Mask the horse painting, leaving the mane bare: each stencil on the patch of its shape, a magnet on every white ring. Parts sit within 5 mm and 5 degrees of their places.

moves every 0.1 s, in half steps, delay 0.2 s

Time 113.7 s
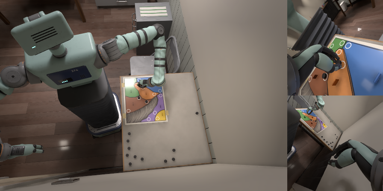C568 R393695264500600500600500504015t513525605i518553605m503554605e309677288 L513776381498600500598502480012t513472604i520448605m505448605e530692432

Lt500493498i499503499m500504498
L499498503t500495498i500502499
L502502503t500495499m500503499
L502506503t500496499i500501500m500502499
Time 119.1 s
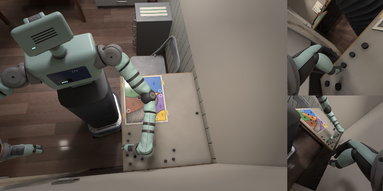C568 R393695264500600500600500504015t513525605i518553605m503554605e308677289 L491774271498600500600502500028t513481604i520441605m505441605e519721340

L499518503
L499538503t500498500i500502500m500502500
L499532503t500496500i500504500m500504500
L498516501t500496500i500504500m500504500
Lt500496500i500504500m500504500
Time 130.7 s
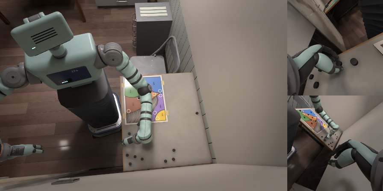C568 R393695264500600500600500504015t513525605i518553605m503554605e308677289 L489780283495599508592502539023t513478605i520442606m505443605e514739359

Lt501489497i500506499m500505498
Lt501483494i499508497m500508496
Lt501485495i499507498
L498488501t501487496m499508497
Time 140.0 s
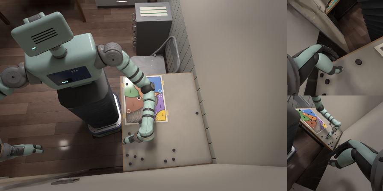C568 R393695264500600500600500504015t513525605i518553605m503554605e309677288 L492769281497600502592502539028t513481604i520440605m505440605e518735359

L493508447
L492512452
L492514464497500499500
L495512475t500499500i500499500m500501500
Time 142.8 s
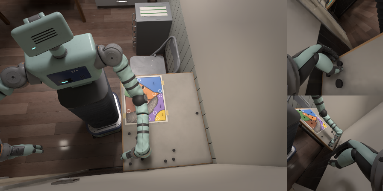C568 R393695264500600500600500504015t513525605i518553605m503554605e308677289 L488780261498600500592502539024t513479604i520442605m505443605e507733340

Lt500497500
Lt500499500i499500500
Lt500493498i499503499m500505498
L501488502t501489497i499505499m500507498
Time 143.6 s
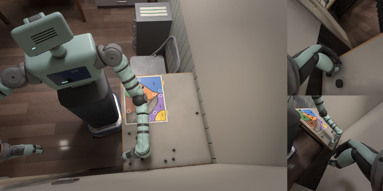C568 R393695264500600500600500504015t513525605i518553605m503554605e308677289 L488779261498600499592502539013t513474604i520448605m506448605e507732340

L501472572500506500500t501489497i499504499m499506498
L501480591501508502500t501488496i499505498m500507497
L502488603501508502500
L500492611503510501500i499506499m500508497
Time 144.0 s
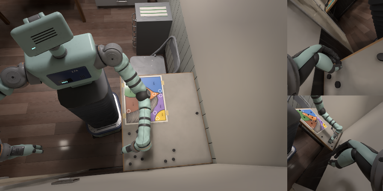C568 R393695264500600500600500504015t513525605i518553605m503554605e308677289 L488771271498600498593502537012t513473604i520448605m505449605e513735350

L500494618503510501500t500489497e529510596
L500498621501510502500e522508604
L500500621501510502500t500490497i499505498m500507497e519500606
L500500621503508501500t499493498i500502499m500505498e513492605
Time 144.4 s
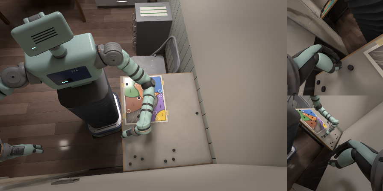C568 R393695264500600500600500504015t513525605i518553605m503554605e308677289 L488769295499600499595502530011t514473604i520449605m505449605e520738371

L499504616503508501500t499495499i500501500m500504499e506488605
L501516601501508502500t499497499m500503499e495492593
L501526579501508502500t499497499i500501500m500503499e486498575
L499528556503506501500t499498500i500500499m500502499e484502552
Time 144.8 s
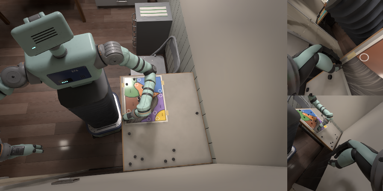C568 R393694264500600500600500504015t513525605i518553605m503554605e309677288 L488770321498600499597502524012t513474604i520449605m505449605e523737395

L499522537t499499500i500499500
L499512520
Lm500501499
hold
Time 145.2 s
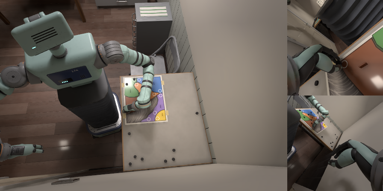C568 R393695264500600500600500504015t513525605i518553605m503554605e309677288 L488776334498600499598502521014t513475605i520448605m505449606e519737408

Lt500499500
hold
Lt500497499
Li500501500m500502500
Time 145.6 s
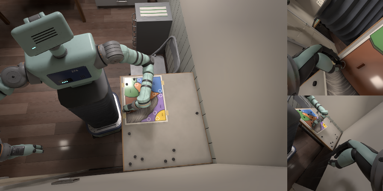C568 R393695264500600500600500504015t513525605i518553605m503554605e309677288 L488776335498600500598502521015t513476605i520448605m505448605e519737409

hold
L499498503t500495499i500502499m500504499
L498502504
L496506505t500496499m500503499
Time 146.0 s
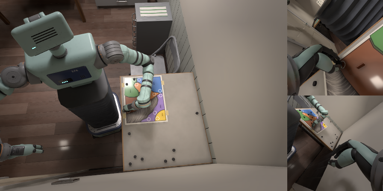C568 R393695264500600500600500504015t513525605i518553605m503554605e309677288 L488776335498600500598502521014t513475604i520448605m505448606e519737409

L496508505
L498508504t500497499
L498506501t500496499
L500504500t500495499
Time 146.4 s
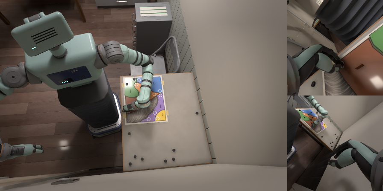C568 R393695264500600500600500504015t513525605i518553605m503554605e309677288 L487778335498600500598502521014t513475604i520449605m506449606e518738409

L501502502t500494499m500504499
L499502503t500495499m500503499
Lt500498500m500501500
Lt500501500i500501500m500499500
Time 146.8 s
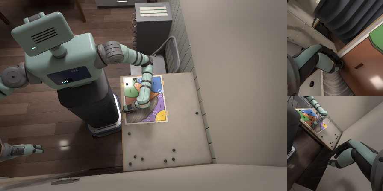C568 R393695264500600500600500504015t513525605i518553605m503554605e309677288 L487779335498600500598502521014t513475604i520449605m506449606e517739409

Lt500502500i500499500m500498500
Lt500503500i500498500m500497500
Lt500503500i500497500m500496500
Lt500503500i500497500m500495500
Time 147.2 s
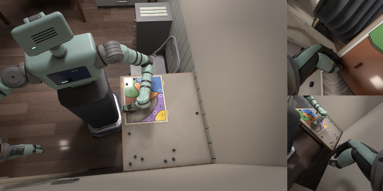C568 R393695264500600500600500504015t513525605i518553605m503554605e309677288 L487780335498600500598502521015t513476605i520448605m506449606e517739409

Lt500501500i500497500m500495500
Lm500497500
hold
hold
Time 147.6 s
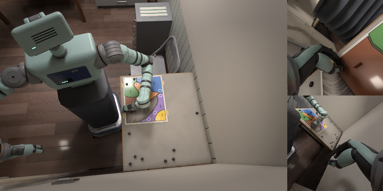C568 R393695264500600500600500504015t513525605i518553605m503554605e309677288 L487780335498600500598502521023t513479605i520444605m506443606e517739409

Li500499500
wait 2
L498488501
L499478498t500502500i500498500m500498499
L501468480
L503460454m500499500e523494448
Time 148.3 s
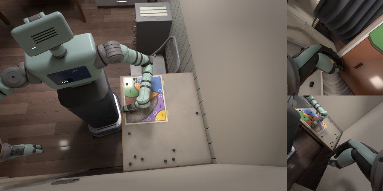C568 R393695264500600500600500504015t513525605i518553605m503554605e309677288 L487779335498600500598502521024t513479605i520442605m506442606e518738409

L505466419e520502412
L509476388e515504383
L508488376e503504377
L507500382t500499500i500502500m500502500e489504384
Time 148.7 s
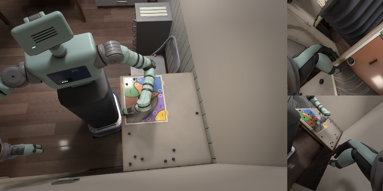C568 R393694264500600500600500504015t513525605i518553605m503554605e309677288 L488772325498600500598502520027t513480605i520441605m506440605e522737397

L504508410497500499500t500495499i499501500m500502499e482506413
L502514443t500499500i500501500m500501500
L501510473i500501500
L502502492t500503500i500499500m500498500
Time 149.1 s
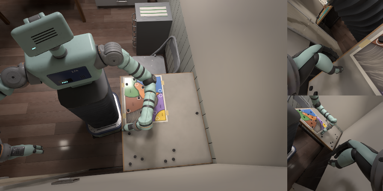C568 R393695263500600500600500504015t513525605i518553605m503554605e309677288 L490772300497600501598502520025t513479604i520442605m506442605e522738373

hold
hold
hold
hold
